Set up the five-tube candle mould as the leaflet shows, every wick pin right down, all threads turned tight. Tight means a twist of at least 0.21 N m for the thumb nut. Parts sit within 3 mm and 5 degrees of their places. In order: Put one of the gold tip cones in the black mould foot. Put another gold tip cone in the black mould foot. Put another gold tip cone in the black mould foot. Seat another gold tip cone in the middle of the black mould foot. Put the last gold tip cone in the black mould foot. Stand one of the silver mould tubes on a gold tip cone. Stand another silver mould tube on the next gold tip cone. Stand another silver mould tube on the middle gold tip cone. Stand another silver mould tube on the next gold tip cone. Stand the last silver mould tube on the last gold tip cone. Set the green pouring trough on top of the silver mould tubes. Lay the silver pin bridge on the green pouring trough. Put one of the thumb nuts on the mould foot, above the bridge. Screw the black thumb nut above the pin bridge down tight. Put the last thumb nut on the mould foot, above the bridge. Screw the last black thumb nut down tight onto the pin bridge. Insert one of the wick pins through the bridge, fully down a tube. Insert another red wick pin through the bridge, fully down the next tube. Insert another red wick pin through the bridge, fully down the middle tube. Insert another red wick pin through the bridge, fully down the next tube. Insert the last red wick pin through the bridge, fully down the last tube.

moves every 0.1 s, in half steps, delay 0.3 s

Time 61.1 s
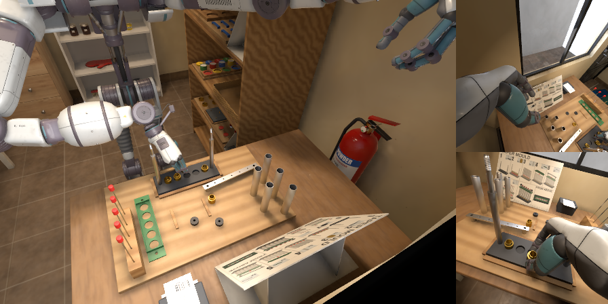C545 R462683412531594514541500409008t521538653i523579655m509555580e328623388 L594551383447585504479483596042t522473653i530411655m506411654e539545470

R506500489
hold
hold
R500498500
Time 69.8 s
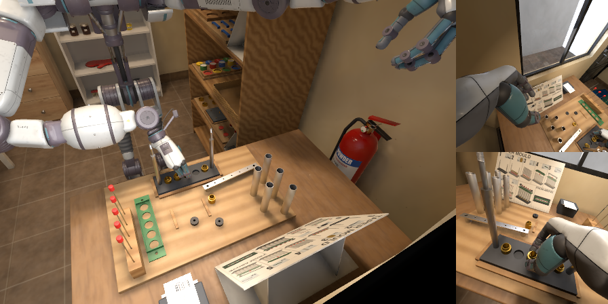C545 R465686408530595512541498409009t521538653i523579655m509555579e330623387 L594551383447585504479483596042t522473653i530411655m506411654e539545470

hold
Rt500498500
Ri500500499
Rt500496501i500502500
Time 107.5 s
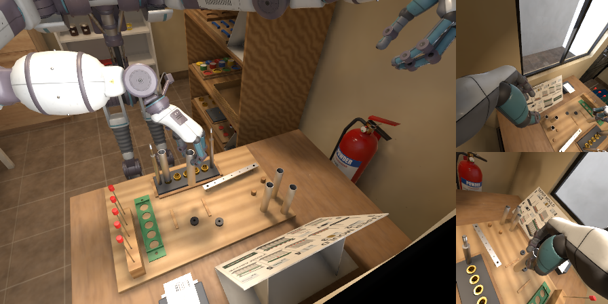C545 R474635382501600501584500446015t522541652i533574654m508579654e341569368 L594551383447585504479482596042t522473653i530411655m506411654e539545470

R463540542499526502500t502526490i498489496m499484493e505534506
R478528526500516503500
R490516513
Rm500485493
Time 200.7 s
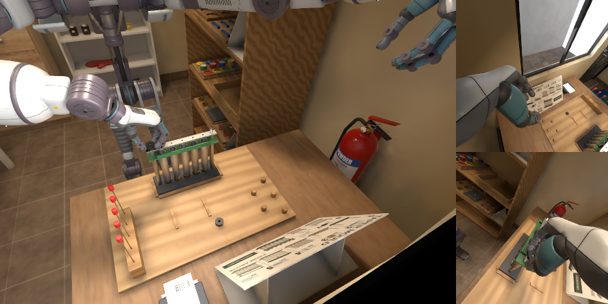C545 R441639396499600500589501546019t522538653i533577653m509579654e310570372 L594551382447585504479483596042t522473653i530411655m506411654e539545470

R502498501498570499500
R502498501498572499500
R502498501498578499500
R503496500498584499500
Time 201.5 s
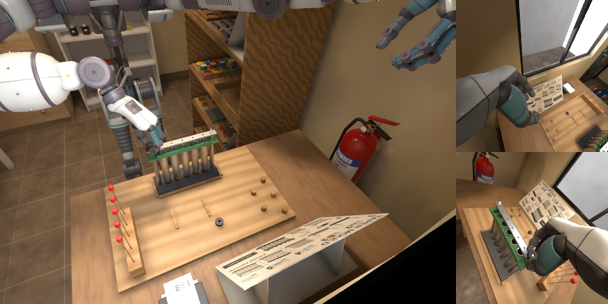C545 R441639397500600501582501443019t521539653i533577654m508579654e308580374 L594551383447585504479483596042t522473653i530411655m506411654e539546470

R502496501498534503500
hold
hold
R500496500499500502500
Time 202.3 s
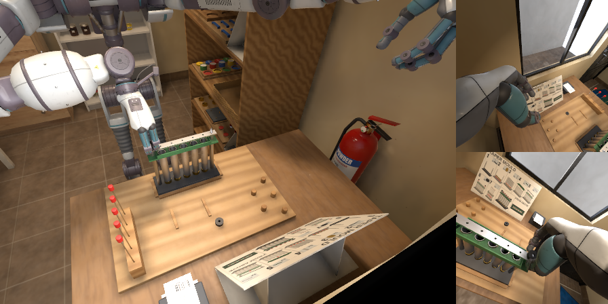C545 R441639397500600500541500409019t521539653i533577654m508579654e326588372 L594551383447585504479483596042t522473653i530411655m506411654e539546470

R500498500500476500500
R500500500500454500500t500500499i500501500m500501500e449474501
R498500499502428501500t500499500i500502500m500502500
R497500498502412501500t500498500i500503500m500503500
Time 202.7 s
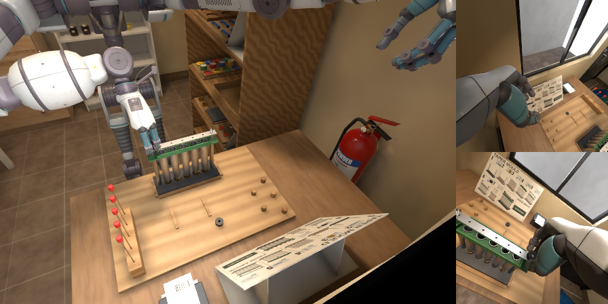C545 R441639397500600500546500411023t521536653i533578654m508581655e325588372 L594551383447585504479483596042t522473653i530411655m506411654e539546470

R497500498501410498500t499498500i500501500m500502500e423458512
R497500498501414498500t499499499
R497500498503418500500t499499500i500501501
R498502499503424500500t500499500i500502501e484448498
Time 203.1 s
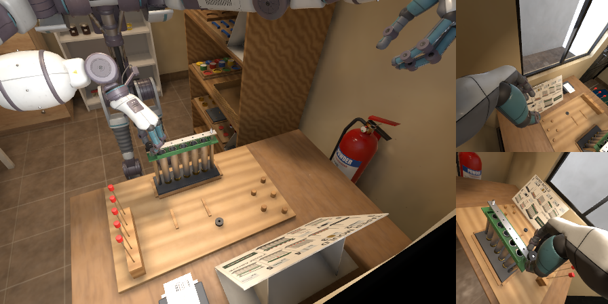C545 R441639397499600499585501447027t521534653i533580654m508583655e312582373 L594551383447585504479483596042t522473653i530411655m506411654e539546470

R500502497503428500500
R500500497503432500500t501499500i500502500m501500500
R500502500504432501500
R500500500504432501500e529528495
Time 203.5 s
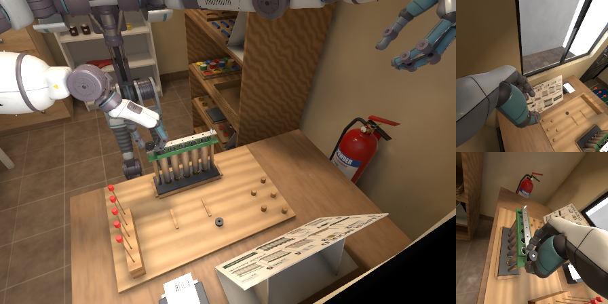C545 R441639397499600498600501502029t521533653i533582655m508583655e305572374 L594551383447585504479482596042t522473653i530411655m506411654e539546470

R501498498503430500500e537558498
R500502500502436501500t500503500i500496500m500496500
R502502501502450501500t500504500m500495500
R502500501502470501500t500504500i500495500m500495500
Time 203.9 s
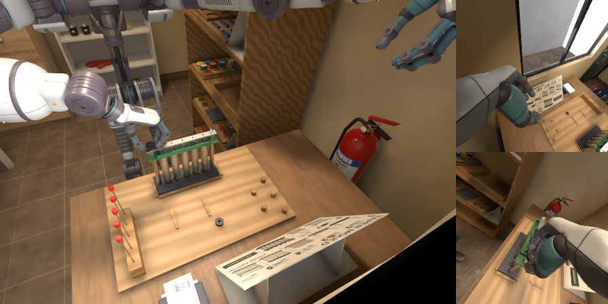C545 R441638397500600499587500550031t521532653i533583654m509583655e308570372 L594551383447585504479483596042t522473653i530411655m506411654e539545470

Rt500499500i500498500m500499500
R499502502500508503500t500504499m500499499
R499502502500524503500t500511497i499497499m499496498
R500500500500542500500t501518496i499493498m499493497
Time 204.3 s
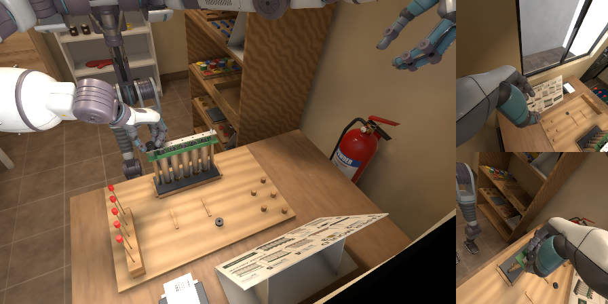C545 R441638397501600500567499574024t522534653i533579655m509578655e315577372 L594551383447585504479483596042t522473653i530411655m506411654e539545470

R500500500500560500500t502517496
R500498503501570498500t502517496i500494498m500492497
R502498501500572497500i499493498m500491497
R502500501500570497500e470508510
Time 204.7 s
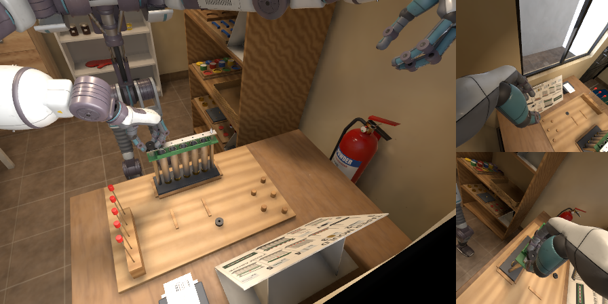C545 R441639396499600500582501557021t521536653i533577654m509578654e312576372 L594551383447585504479482596042t522473653i530411655m506411654e539545470

R500500500498570499500
R500500500498570499500
R502500501498572499500
R502498501498578499500
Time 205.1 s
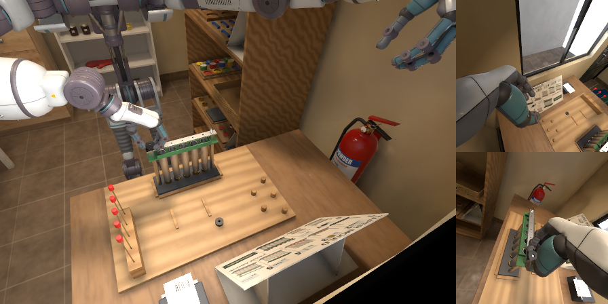C545 R441639397499600501600501509020t521537653i533576654m509578654e305575374 L594551383447585504479483596042t522473653i530411655m506411654e539545470

R502498501498586499500e542540497
R502498501498590499500
R502498501497592500500e586540490
R502498501497578500500
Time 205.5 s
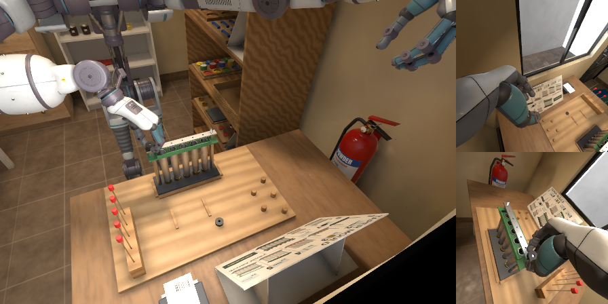C545 R441639397500600501590501455020t521537653i533576654m509578654e306582375 L594551383447585504479483596042t522473653i530411655m506411654e539546470

R502498501497556500500t502515496i499494498
R499498502498530503500t501507498i500497499m500496498
R499498502498508503500t501500500i500501500m500501500
R499498502498490503500t500499500e495486496
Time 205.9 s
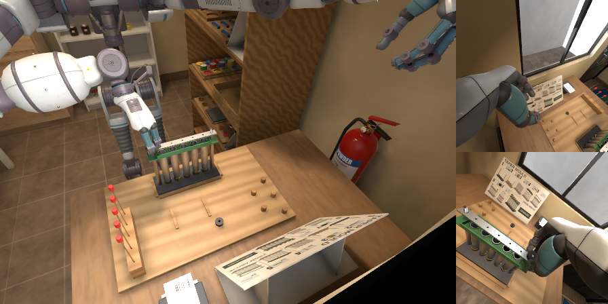C545 R441639397501600501549500413020t521537653i533576654m509578654e320590374 L594551383447585504479482596042t522473653i530411655m506411654e539545470

R499498502499476502500i500501500
R500500500502450501500t500499500i500501500m500501500
R498502499502424501500t500498500i500502500m500502500
R497500498500412500500t500497500i500503500m500503500e417458507
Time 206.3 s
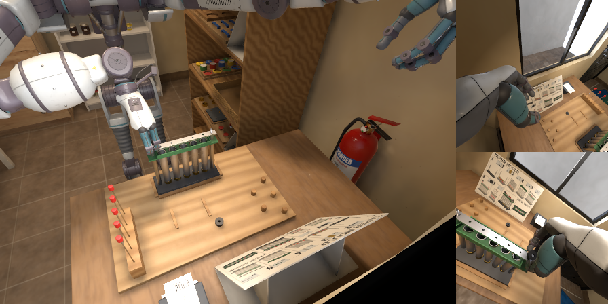C545 R441639397500600499547499411023t521535653i533578654m509580655e324591374 L594551383447585504479483596042t522473653i530411655m506411654e539545470

R497498498501410498500m500503500
R497500500503414500500t500499500i500502500
R498500499503420500500i500502500
R500500497503424500500e485446496
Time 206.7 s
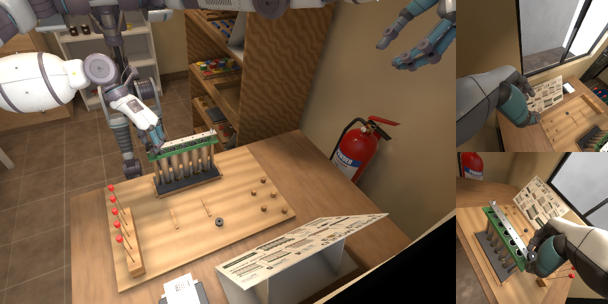C545 R441639397499600499586500448028t521533653i533581654m509582655e311585374 L594551383447585504479483596042t522473653i530411655m506411654e539545470

R500500497503428500500
R500500497503430500500i500501500
R498504499503430500500
R501500498503428500500
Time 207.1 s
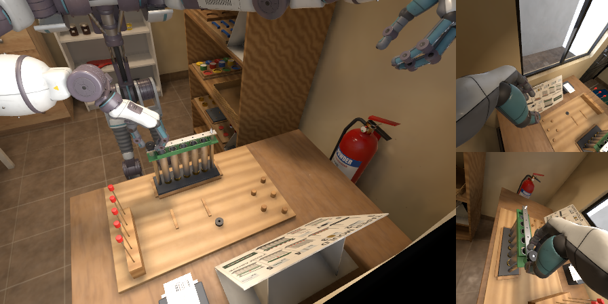C545 R441639397499600499600501504031t521532653i533583654m509584655e304575374 L594551383447585504479483596042t522473653i530411655m506411654e539546470

R501498498503430502500m500498499e541550496
R502500501503440502500t501504500i500497500m500495500
R499504502503452502500i500496500m500495500
R501498498502472501500t500501500m500495500
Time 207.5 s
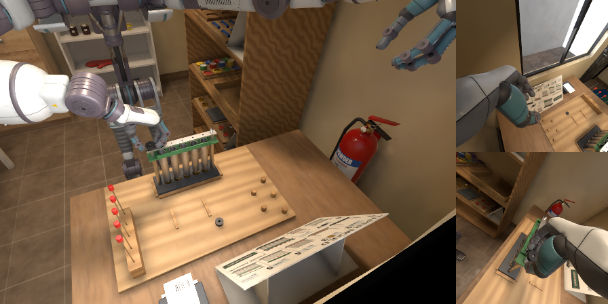C545 R441638397501600499585500553031t521532653i533583654m509584655e308573373 L594551383447585504479483596042t522473653i530411655m506411654e539545470

R500500500502494501500t500499500i500496500m500496500
R500500503500512500500t500501500i500501500m500499500
R499500502500526500500t500507499i500499500m500498499
R498500499500546500500t501512497i500498499m499497498
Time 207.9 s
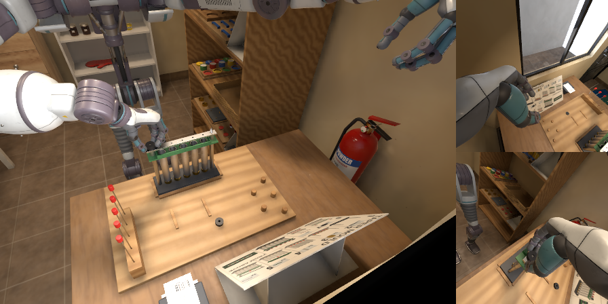C545 R441639396500600500567500574025t522534653i533580654m509579655e315580372 L594551383447585504479483596042t522473653i530411655m506411654e539545470

R498500499500564500500t502514496i499495498m499494497
R499498502498572499500t502514496i499495498m499493497
R500498503500572497500t502514496i499494498m500492497e463506512
R500498503500572497500t502515496
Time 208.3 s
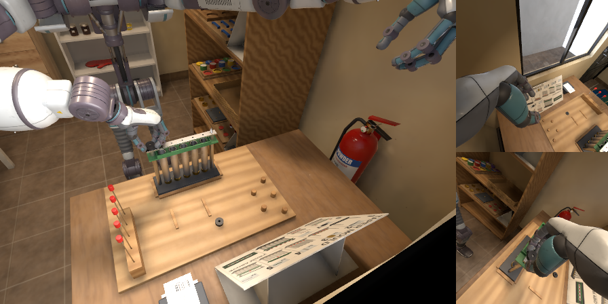C545 R441639396500600500583500555021t521536653i533578654m509578654e311579373 L594551383447585504479483596042t522473653i530411655m506411654e539545470

R500498503500574497500i499493498
R500498503498574499500
R502498501498576499500
R502496501498582499500
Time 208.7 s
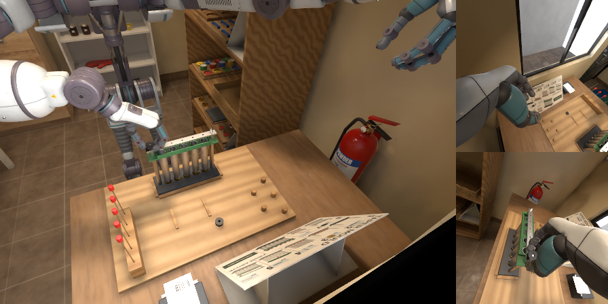C545 R441639397499600500600501505020t521537652i533578653m509577654e304580375 L594551383447585504479483596042t522473653i530411655m506411654e539546470

R502496501498588499500e554540496
R503496502498592499500
R503496502498590499500e589538493
R500496503497570500500
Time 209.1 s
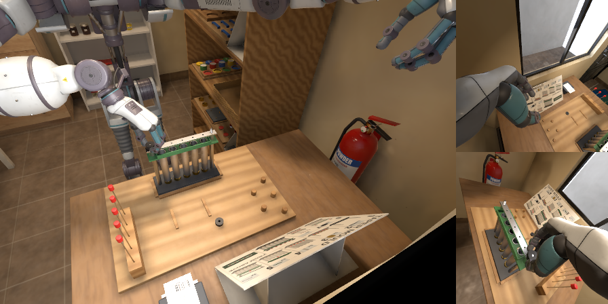C545 R441639397500600501587501450020t522537652i533578654m509577654e306587376 L594551383447585504479483596042t522473653i530411655m506411654e539546470

R500496503496546502500
R502496501498524503500
hold
hold
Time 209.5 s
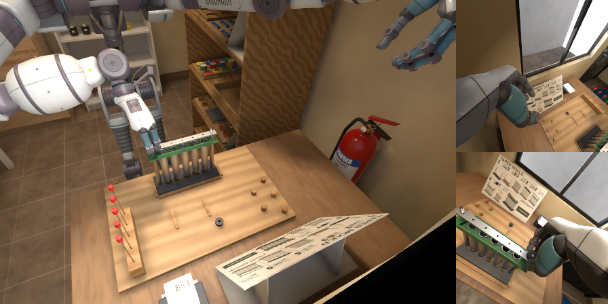C545 R441639397501600501547500412020t522537652i533578654m509577654e321595375 L594551383447585504479483596042t522473653i530411655m506411654e539545470

hold
R502496501500498500500t500510498i499495499m500494498
R502496501500494500500t500503500i500499500m500498500
R500496503500484500500t500499500i500501500m500501500
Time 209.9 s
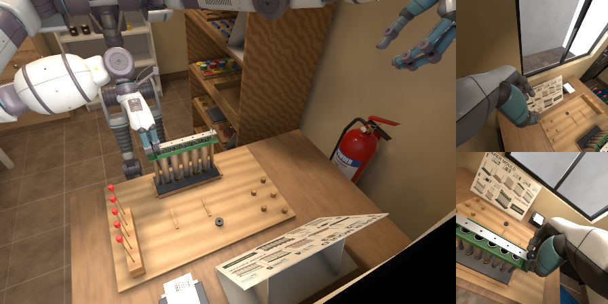C545 R441639396500600500541500409020t521537652i533578654m509577654e325596375 L594551383447585504479483596042t522473653i530411655m506411654e539545470

R499498502500468500500
R500498500500442500500i500501499m500501499e436468501
R500500500500420500500t500499500i500501500
R497500500500408500500t500498500i500502500m500502500
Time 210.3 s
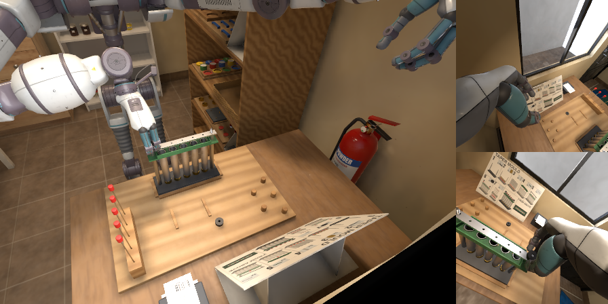C545 R441639397500600500548500412023t521536653i533579654m509579655e324595375 L594551383447585504479483596042t522473653i530411655m506411654e539545470

R497500500503408500500e430454506
R498500499504412498500i500499500
R500500497504418498500i500499500e472450497
R498502496503424500500e489450491
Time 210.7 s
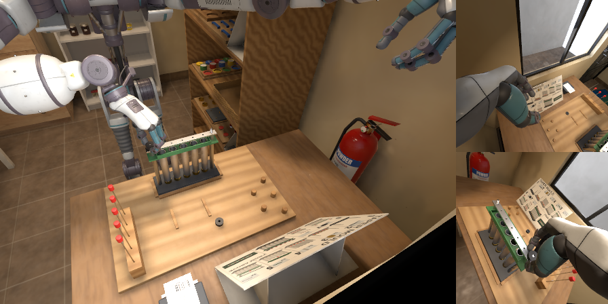C545 R441639397498600499589501454026t521534653i533581654m509581654e310588375 L594551383447585504479483596042t522473653i530411655m506411654e539545470

R500500497503428500500
R501498498503430500500
R500500500503430500500i500501500m500502500
R500502500502428501500
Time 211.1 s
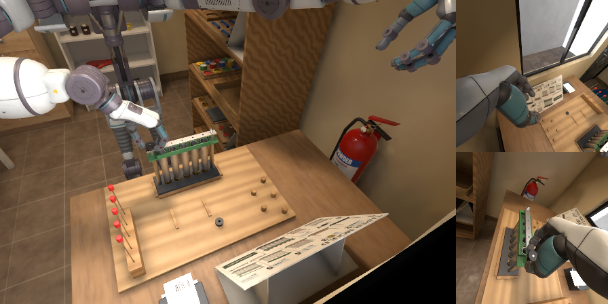C545 R441639397499600499599501511027t521534653i533580654m509581654e304578375 L594551383447585504479482596042t522473653i530411655m506411654e539546470

R498502499503432502500t500499500i500500501m500497500e546526492
R500502500503444502500i500498501m500495500
R500502500503464502500
R500500500500486503500m500499500
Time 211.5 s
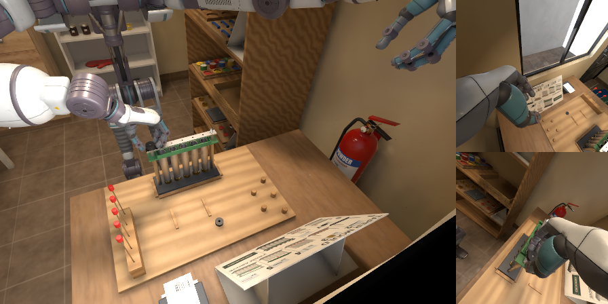C545 R441638397501600499581500558028t521533653i533581654m509583654e309577373 L594551383447585504479483596042t522473653i530411655m506411654e539545470

R499500502500506503500t500505499i500499499m500499499
R498500503500520500500t501511498i500496499m500496498
R497500500500538500500t501517496i499494498m500493497
R500500500500558500500t502515497
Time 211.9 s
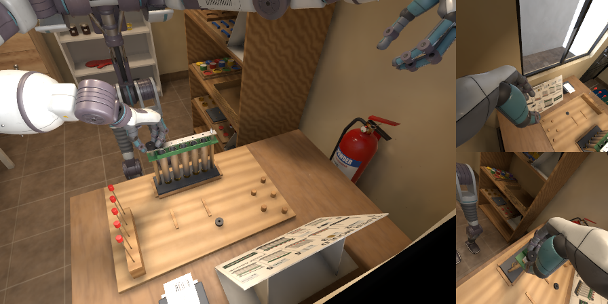C545 R441639396500600500567500574026t521532653i533579655m509579655e315580372 L594551383447585504479483596042t522473653i530411655m506411654e539545470

R500500500500570500500t502515496i499495498m499492497e454480508
R499498502500572497500e457492510
R500498503500572497500t502515496i499493498m499491497
R500500500500574497500m500491497
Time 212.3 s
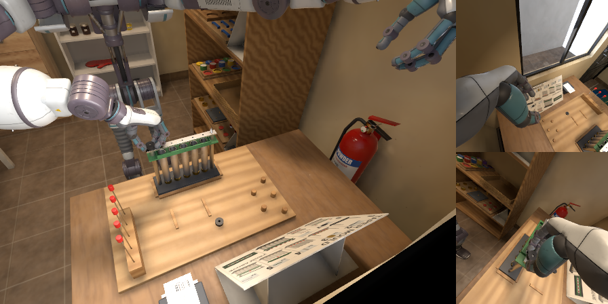C545 R441639397499600500588501548020t521537652i533576654m509578654e310579373 L594551383447585504479483596042t522473653i530411655m506411654e539545470

R502498501498574499500
R500498503498576499500
R502498501498580499500
R502498501498586499500
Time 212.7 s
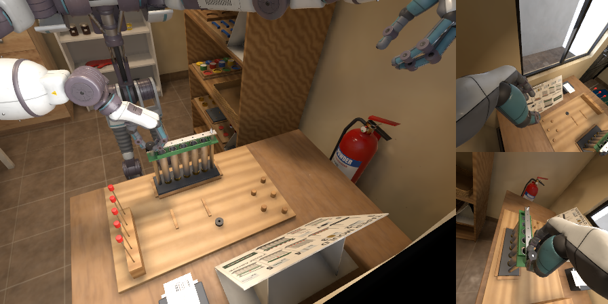C545 R441639397499600501600501497019t521537652i533576654m509577654e304579375 L594551383447585504479483596042t522473653i530411655m506411654e539546470

R502498501498590499500
R502498501498592499500e585542494
R500496503497578500500
R500496503496556502500t502513497i499494499m500492497
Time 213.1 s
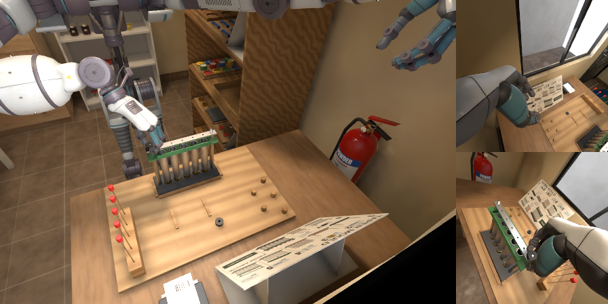C545 R441639397500600501581501441019t521537652i533576654m509578654e308587375 L594551383447585504479483596042t522473653i530411655m506411654e539546470

R500498503496530502500t501506499i500497500m500496499
R500498503499510502500t500499500i500500499m500500499
R500498503499490502500i500501500m500501500
R499498502499474502500
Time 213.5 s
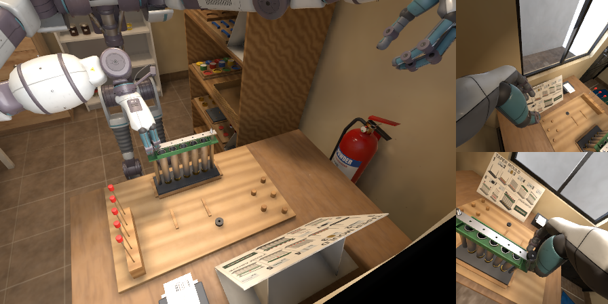C545 R441639397501600501544500410019t521537652i533576654m509578654e322595375 L594551383447585504479482596042t522473653i530411655m506411654e539545470

R500498500499450502500t500499500i500501500m500500499e447470500
R500500500500426500500t500498500i500502500m500501500
R498500499502412501500t500497500m500502500
R496500499503410500500i500502500m500502500e425454506
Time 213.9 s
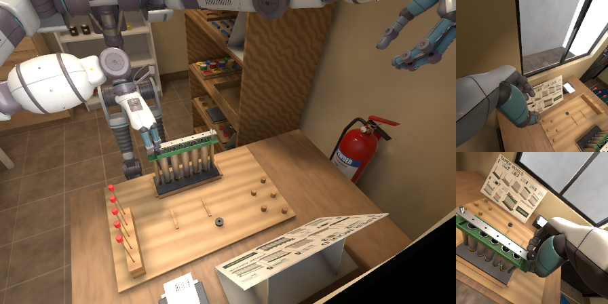C545 R441639397500600500553500415023t521536653i534578654m509580655e322594375 L594551383447585504479483596042t522473653i530411655m506411654e539545470

R497500498503414500500t500499500
R500500497504418498500i500502500m500502500
R500500497504422498500i500502500e484448495
R500500497503426500500
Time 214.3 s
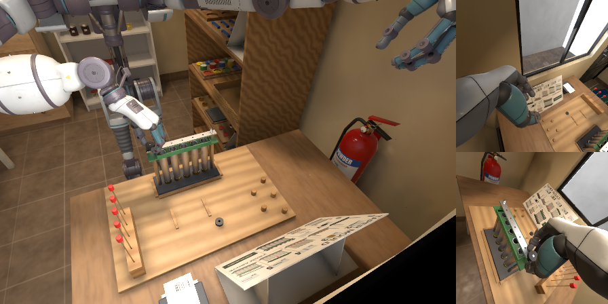C545 R441639397498600499593501463028t521533653i534580654m509582654e308585375 L594551383447585504479483596042t522473653i530411655m506411654e539545470

R500500497503430500500
R500500500503430500500i500501500
R501500498503428500500e535522494
R501500498502428501500t501501501i500500501m500498500e544554498
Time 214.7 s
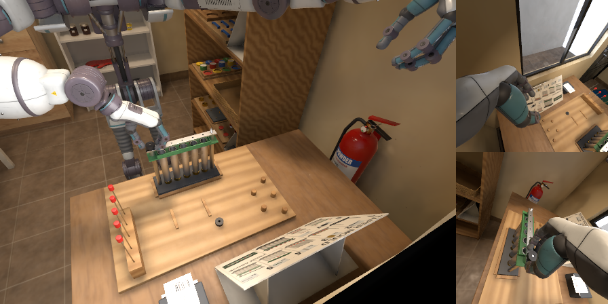C545 R441639397499600499598501518029t521533653i534582654m509583654e304575374 L594551383447585504479483596042t522473653i530411655m506411654e539546470

R500502500503440502500t501504501i500497501m500495500
R500502500503456502500i500496500
R500498500502478501500t500505500i500494500m500495500
R500500500500498503500t500503499i500498499m500500499
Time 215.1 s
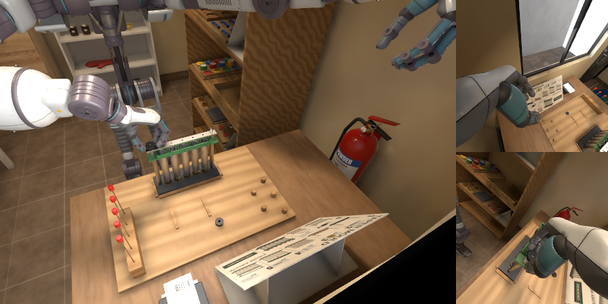C545 R441639397501600499577500564029t521533653i534583655m509583655e311580373 L594551383447585504479483596042t522473653i530411655m506411654e539545470

R500500503499514502500t500510497i500496499m500497498
R500500503500530500500t501516495i499495498m500494497
R500500500500550500500i499495498
R500498500500568500500t501517495i499495498m500493498
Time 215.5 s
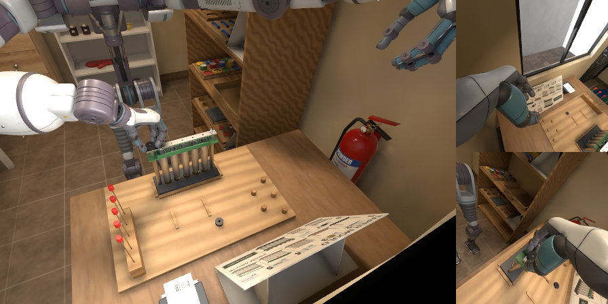C545 R441639397500600500569500573023t522535654i534578654m509579654e315583373 L594551383447585504479483596042t522473653i530411655m506411654e539545470

R502498501500576497500
R502498501500576497500t501517495i499494498m499492497e462510514
R502498501500576497500
R502498501498576499500
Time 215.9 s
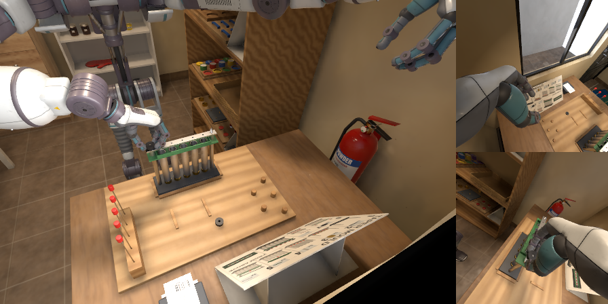C545 R441639397499600500592501540020t522537653i533576654m509579654e309582374 L594551383447585504479483596042t522473653i530411655m506411654e539545470

R502498501498578499500
R502498501498582499500
R502496501498586499500
R500496500498590499500e564540496
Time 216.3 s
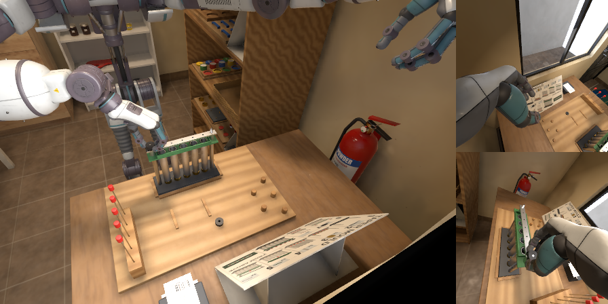C545 R441639397499600500599501486019t522538653i533576653m509579654e303584376 L594551383447585504479483596042t522473653i530411655m506411654e539545470

R502496501497592500500
R502496501497580500500
R502496501499558502500e571524496
R500496500498534503500
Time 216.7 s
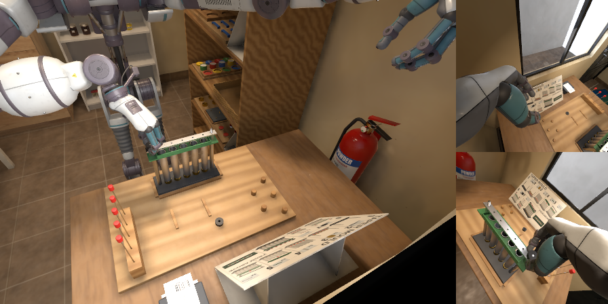C545 R441639397501600501571500430019t522538653i533576654m509579654e311593377 L594551383447585504479483596042t522473653i530411655m506411654e539545470

hold
R499496502
hold
Rt502515496
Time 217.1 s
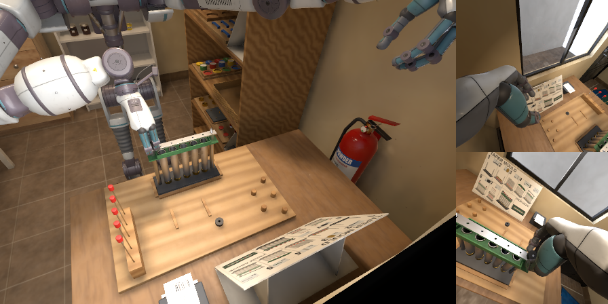C545 R441639397501600500541500409019t522538653i533576653m508579654e324599376 L594551383447585504479483596042t522473653i530411655m506411654e539545470

Rt501507498i500497499m500496498
R500496500500498500500t499500500i500501500m500499500
R500496500500488500500t500499500m500501500
R499498502500476500500
R497500500500454500500t500500499i500501500m500501500
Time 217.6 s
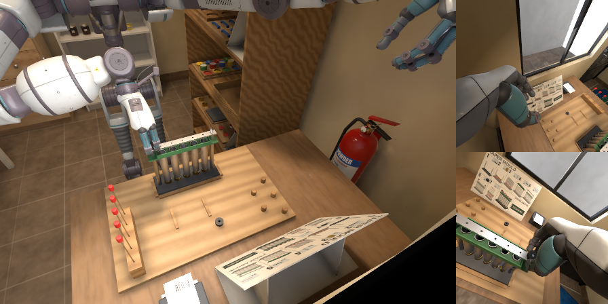C545 R441639397500600500541500409020t522537653i534577654m509579654e325599376 L594551383447585504479483596042t522473653i530411655m506411654e539545470

R498502499502428501500t500499500i500502500m500502500
R498500499502410501500t499498500i500503500m500503500e415452503
R497500498501406498500t499498500m500502500
R497500498501410498500i500501500
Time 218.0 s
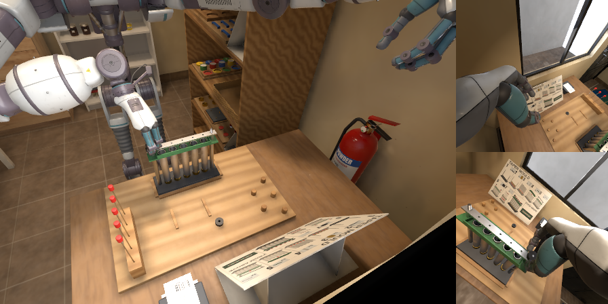C545 R441639397499600499563500422024t522535653i533578654m509581654e320597376 L594551383447585504479483596042t522473653i530411655m506411654e539545470

R498502499503416500500i500501500
R500500500503420500500t500499500i500502500e483446492
R500500497504424498500i500502501m500501500
R500500497504428498500i500502501
